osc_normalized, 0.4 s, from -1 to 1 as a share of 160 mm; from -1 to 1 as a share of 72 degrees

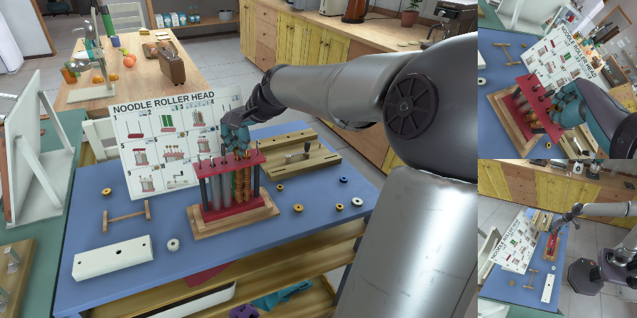R 590 -57 232, 8 -3 -100, 89 45 6, 13, tips 15 33 124, 22 60 126, 3 61 125, -13 56 122, -28 58 110. Base. Camera 42 121 645, 75 -25 -61, -34 -94 -3

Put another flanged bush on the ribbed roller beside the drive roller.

[0.002, -0.004, -0.058, 0.000, 0.000, 0.000, 1.00, 0.000, 0.000, 0.000, 0.000, 0.000, 0.000, 0.000, 0.000, 0.000, 0.000, 0.000, 0.000, 0.000, 0.000, 0.000, 0.000, 0.000, 0.000]
